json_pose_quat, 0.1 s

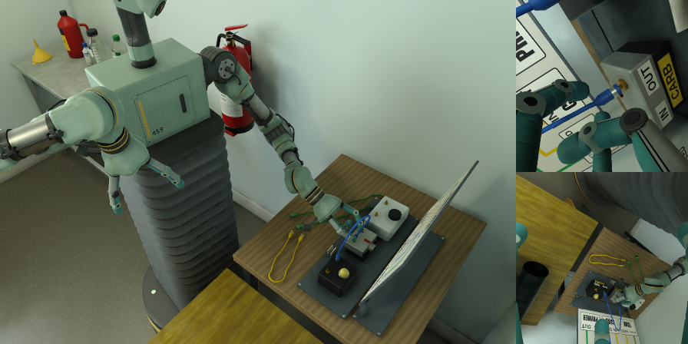R 338 -186 1277, -15 22 -96, -20 95 25, 142, tips 0 -82 147, 71 41 147, -71 41 147. L 571 309 895, 87 18 -46, -45 -10 -89, 33, tips 0 -29 102, 20 -11 147, -20 -11 147. Base. Camera 1003 -361 1890, -58 43 -69, 63 78 -4
{"right": {"position": [0.338, -0.186, 1.277], "rotation": [0.063, 0.109, -0.985, -0.120], "gripper": 0.142, "thumb": [0.000, -0.082, 0.147], "index": [0.071, 0.041, 0.147], "middle": [-0.071, 0.041, 0.147]}, "left": {"position": [0.571, 0.309, 0.895], "rotation": [0.402, -0.665, 0.538, -0.327], "gripper": 0.033, "thumb": [0.000, -0.029, 0.102], "index": [0.020, -0.011, 0.147], "middle": [-0.020, -0.011, 0.147]}, "base": [0.000, 0.000, 0.000]}

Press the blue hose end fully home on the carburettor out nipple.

{"right": {"position": [0.339, -0.186, 1.277]}, "left": {"gripper": 0.018, "index": [0.006, -0.003, 0.143], "middle": [-0.005, -0.004, 0.143]}}
